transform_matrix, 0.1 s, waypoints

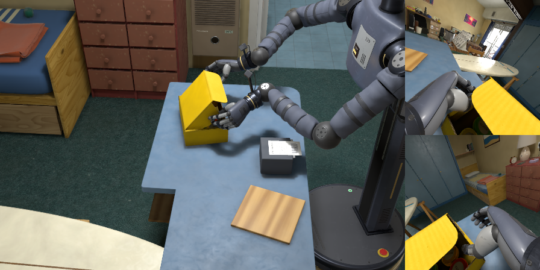R 615 -257 124, 70 40 -59, 52 -85 4, 61, tips 15 9 124, 21 88 125, 4 83 126, -12 81 122, -28 85 110. L 646 -18 119, 84 -30 -45, -37 -93 -7, 0, tips 14 -41 124, 22 -54 126, 3 -53 124, -12 -44 119, -27 -50 110. Base. Camera 879 1428 1236, -10 -77 -63, -99 15 -2
right matrix: 0.485 0.522 0.702 0.615 0.339 -0.852 0.399 -0.257 0.806 0.044 -0.590 0.124; gripper: 0.061; thumb: 0.015 0.009 0.124; index: 0.021 0.088 0.125; middle: 0.004 0.083 0.126; ring: -0.012 0.081 0.122; little: -0.028 0.085 0.110
left matrix: 0.397 -0.370 0.840 0.646 -0.226 -0.926 -0.302 -0.018 0.890 -0.070 -0.451 0.119; gripper: 0.000; thumb: 0.014 -0.041 0.124; index: 0.022 -0.054 0.126; middle: 0.003 -0.053 0.124; ring: -0.012 -0.044 0.119; little: -0.027 -0.050 0.110
base: 0.000 0.000 0.000

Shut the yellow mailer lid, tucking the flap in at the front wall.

right matrix: 0.528 0.709 0.468 0.619 0.511 -0.705 0.492 -0.284 0.679 -0.021 -0.734 0.141; gripper: 0.069; thumb: 0.015 0.005 0.124; index: 0.021 0.090 0.125; middle: 0.004 0.089 0.125; ring: -0.012 0.090 0.121; little: -0.027 0.091 0.109
left matrix: 0.422 -0.390 0.818 0.645 -0.239 -0.919 -0.314 -0.020 0.874 -0.063 -0.481 0.111; thumb: 0.014 -0.079 0.102; index: 0.018 -0.023 0.108; middle: 0.004 -0.045 0.120; little: -0.027 -0.051 0.110
